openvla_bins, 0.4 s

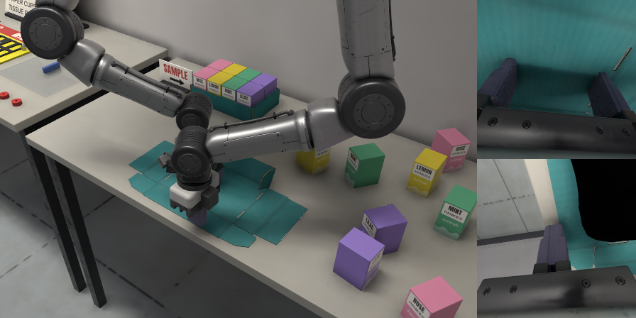R -87 122 946, -1 79 62, 59 -49 64, 0. L -97 37 1090, -1 79 62, -81 -37 46, 94. Base. Camera 715, 1 -79 -62

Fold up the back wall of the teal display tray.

125 130 126 128 128 128 0 128 128 128 128 128 128 255 128 128 128
